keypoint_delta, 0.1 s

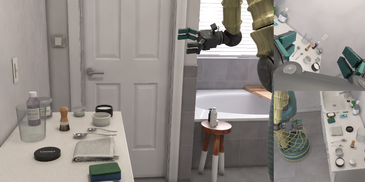R 200 87 1307, -98 9 -18, -20 -42 89, 112. Camera 498, 0 23 97, 100 -2 0

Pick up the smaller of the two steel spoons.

R461503507499504536509545467
